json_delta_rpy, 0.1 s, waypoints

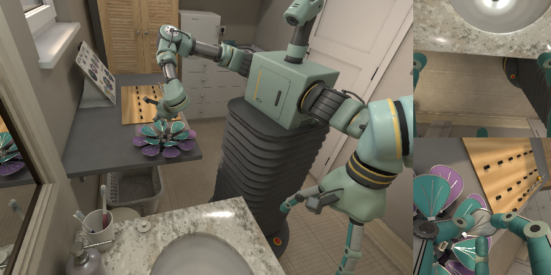R 439 -272 141, -2 -75 -66, -87 -31 38, 26, tips 0 -20 146, 19 10 146, -19 11 146. L 373 479 275, 0 0 -100, 40 -91 0, 142, tips 0 82 147, 71 -41 147, -71 -41 147. Base. Camera 720 564 645, -44 -69 -58, -87 48 9

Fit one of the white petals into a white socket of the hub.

{"right": {"position": {"x": -0.6, "y": 6.7, "z": -21.4}, "rotation": {"roll": -0.2, "pitch": -0.3, "yaw": -0.6}, "grip": 0.08, "thumb": {"thumb_x": 0.0, "thumb_y": 8.9, "thumb_z": -3.8}, "index": {"index_x": -14.2, "index_y": -7.3, "index_z": -7.3}, "middle": {"middle_x": 13.2, "middle_y": -7.2, "middle_z": -6.6}}, "left": {"position": {"x": -0.1, "y": -1.9, "z": 0.8}, "rotation": {"roll": -0.3, "pitch": 0.3, "yaw": -0.1}}, "base": {"forward": 0.3, "left": 0.5, "turn_left": 0.0}}
